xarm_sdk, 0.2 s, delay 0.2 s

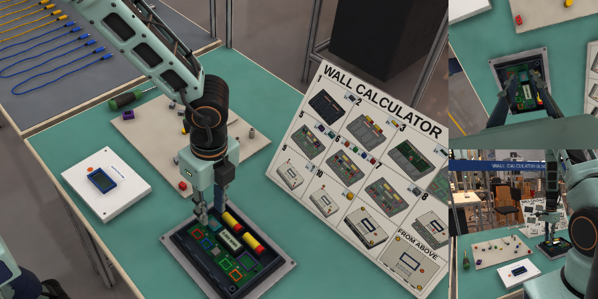R 443 -183 82, -1 0 -100, 100 4 -1, 33. Base. Camera 140 -582 790, 44 52 -73, 76 -65 0
arm.set_servo_cartesian([443.5, -182.6, 81.6, -179.7, -0.2, 92.1])
arm.set_gripper_position(204)
base.move(0.0, 0.0, 0.0)

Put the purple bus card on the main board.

arm.set_servo_cartesian([454.2, -94.1, 102.1, -179.6, -0.4, 105.7])
arm.set_gripper_position(203)
base.move(0.2, -0.1, 0.0)
